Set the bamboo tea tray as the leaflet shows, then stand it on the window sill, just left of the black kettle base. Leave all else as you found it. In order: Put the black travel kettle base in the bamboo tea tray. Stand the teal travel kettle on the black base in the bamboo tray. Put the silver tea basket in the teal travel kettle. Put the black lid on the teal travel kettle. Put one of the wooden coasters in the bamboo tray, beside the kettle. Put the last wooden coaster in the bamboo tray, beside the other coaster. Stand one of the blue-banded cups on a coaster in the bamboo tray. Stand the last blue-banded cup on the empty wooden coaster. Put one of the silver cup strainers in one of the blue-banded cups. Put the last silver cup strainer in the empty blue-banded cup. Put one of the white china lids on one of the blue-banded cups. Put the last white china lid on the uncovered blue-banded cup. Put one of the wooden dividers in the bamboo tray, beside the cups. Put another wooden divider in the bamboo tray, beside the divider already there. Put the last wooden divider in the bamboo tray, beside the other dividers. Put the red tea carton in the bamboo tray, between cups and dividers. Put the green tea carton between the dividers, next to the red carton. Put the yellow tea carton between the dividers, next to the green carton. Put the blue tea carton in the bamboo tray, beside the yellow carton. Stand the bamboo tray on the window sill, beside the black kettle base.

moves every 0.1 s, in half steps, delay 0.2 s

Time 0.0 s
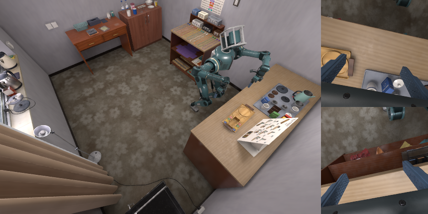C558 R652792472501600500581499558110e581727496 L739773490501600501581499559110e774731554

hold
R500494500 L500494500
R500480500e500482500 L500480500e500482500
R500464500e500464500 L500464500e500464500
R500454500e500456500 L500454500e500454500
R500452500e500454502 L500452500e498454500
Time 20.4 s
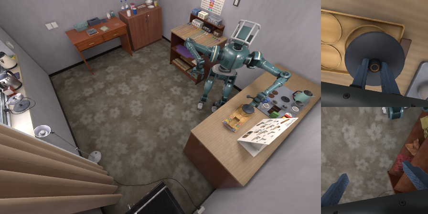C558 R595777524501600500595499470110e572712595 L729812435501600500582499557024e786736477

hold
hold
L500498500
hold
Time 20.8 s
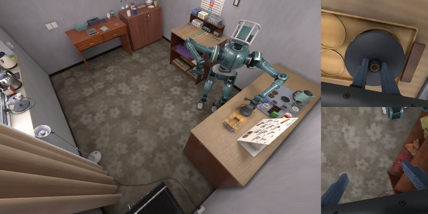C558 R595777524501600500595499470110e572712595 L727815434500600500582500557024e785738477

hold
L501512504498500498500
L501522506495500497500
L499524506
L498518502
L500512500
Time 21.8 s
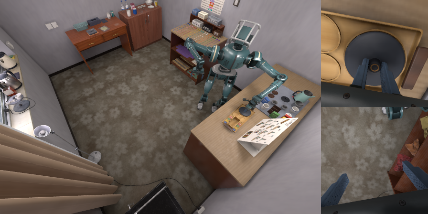C558 R595777524501600500595499470110e572712595 L727820435502600498582499557024e784740476

hold
hold
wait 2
L512472502500498500500e513482506
L529446506500498500540e528468514
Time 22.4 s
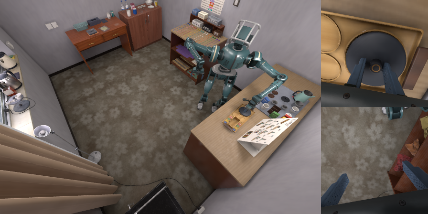C558 R595777524501600500595499470110e572712595 L727821435502600497582500557035e784740476

L556440512498496498540
L586454520497494496540
L602462522496494499540
L604468523496494499540
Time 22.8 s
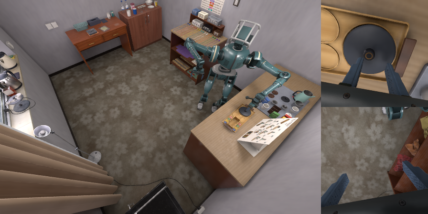C558 R595777524501600500595499470110e572712595 L736810437503600496581500559054e796734483

L604472523497494496540
L604474521497494496534
L606476523497492496500
L609478525497492496500
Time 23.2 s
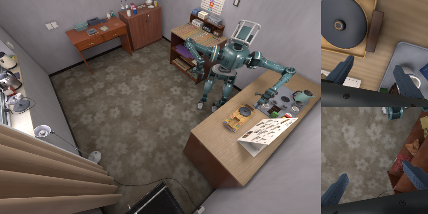C558 R595777524501600500595499470110e572712595 L759803442505600493578501563090e813735498

L608480523497494496500
L606480523497494494500
L606482523497492494500
L606482523495492497500
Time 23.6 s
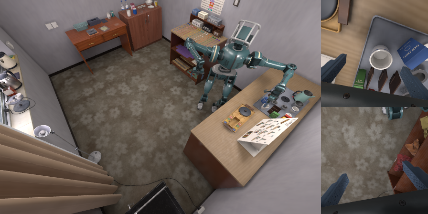C558 R595777524501600500595499470110e572712595 L783799447507599491574501567110e824739515

L609484525497492496500
L609484525497494496500
L608484523497494496500e510526557
L609484525497492494500
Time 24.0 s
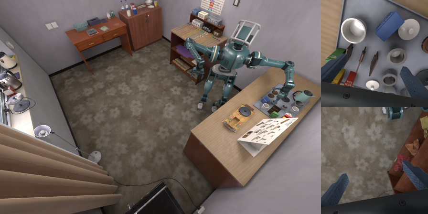C558 R595777524501600500595499470110e572712595 L807795453510599489571500571110e829743530

L606486523495492495500
L609486525497492494500
L608486523497494496500
L606488523497494496500e501510520
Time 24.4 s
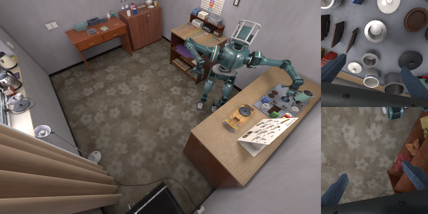C558 R595777524501600500595499470110e572712595 L830791458514598487567500574110e830747540

L608488523495492495500e500512514
L608488523495492495500
L608488523497492494500
L609490525497492494500
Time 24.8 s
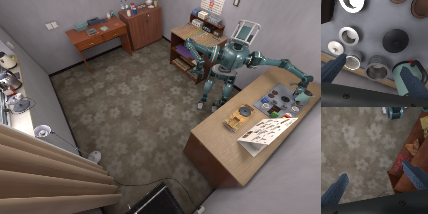C558 R595777524501600500595499470110e572712595 L854788464517598486563501578110e830749544

L606492523497494496500
L606494523497494494500
L600496520497494494500
L589500517497494494500
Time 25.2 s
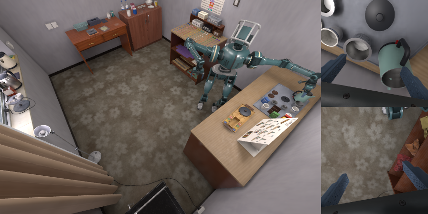C558 R595777524501600500595499470110e572712595 L878786469520597485559500581110e830746541

L568506510497494496500
L545508506497496496500
L525504502
hold
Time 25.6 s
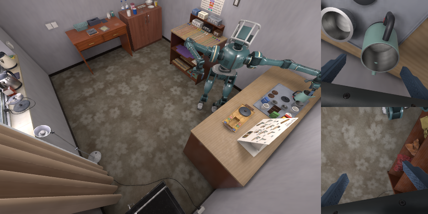C558 R595777524501600500595499470110e572712595 L896787473523596484555501583110e829743533

hold
hold
hold
hold
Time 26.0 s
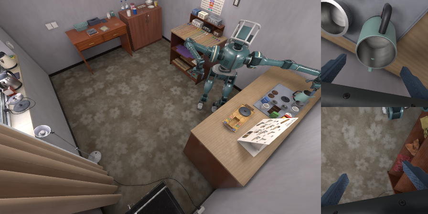C558 R595777524501600500595499470110e572712595 L898787474524596484555500583110e829743533

L500502498
hold
L500500498
hold
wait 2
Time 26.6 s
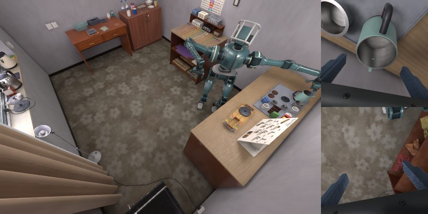C558 R595777524501600500595499470110e572712595 L898788473524596484555500583110e829743532

L498518502
L495536505500500498500
L497546505e502518516
L498544502
L500536500
